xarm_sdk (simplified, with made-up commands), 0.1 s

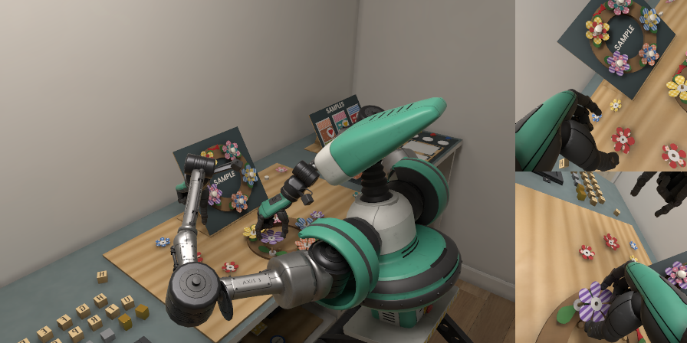R 393 38 76, 0 0 -100, 65 76 0, 36, tips 15 11 125, 15 81 126, 7 44 71, -10 41 63, -22 40 57. L 513 206 192, 0 0 -100, -91 42 0, 43, tips 15 -7 125, 15 -87 126, 6 -43 74, -10 -40 66, -22 -40 59. Base. Camera -290 842 829, 60 -66 -45, -75 -67 -2
right.set_servo_cartesian([392.7, 37.6, 75.7, -180.0, 0.0, 139.3])
right.set_gripper_position(319)
right.move_thumb(14.9, 11.2, 124.7)
right.move_index(14.6, 80.5, 125.7)
right.move_middle(6.5, 43.9, 70.7)
right.move_ring(-10.0, 40.9, 62.6)
right.move_little(-21.7, 40.1, 56.8)
left.set_servo_cartesian([512.8, 205.9, 192.4, -179.9, 0.1, -115.0])
left.set_gripper_position(385)
left.move_thumb(14.8, -6.6, 124.7)
left.move_index(14.7, -87.1, 125.8)
left.move_middle(6.3, -43.1, 74.5)
left.move_ring(-9.6, -40.0, 65.6)
left.move_little(-21.6, -39.6, 59.1)
base.move(0.0, 0.0, 0.0)

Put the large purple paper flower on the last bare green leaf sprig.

right.set_servo_cartesian([383.7, 44.3, 67.4, -180.0, 0.0, 139.3])
right.set_gripper_position(286)
right.move_thumb(15.1, 13.0, 124.6)
right.move_index(14.7, 78.4, 125.6)
right.move_middle(6.5, 43.9, 70.6)
right.move_ring(-10.1, 41.1, 62.5)
right.move_little(-21.4, 40.1, 56.7)
left.set_servo_cartesian([512.7, 205.7, 192.1, -179.9, 0.1, -115.0])
left.set_gripper_position(383)
left.move_thumb(14.8, -7.0, 124.7)
left.move_index(14.7, -87.3, 125.8)
left.move_middle(6.3, -43.2, 73.7)
left.move_ring(-9.7, -39.9, 65.6)
left.move_little(-21.4, -39.6, 59.2)
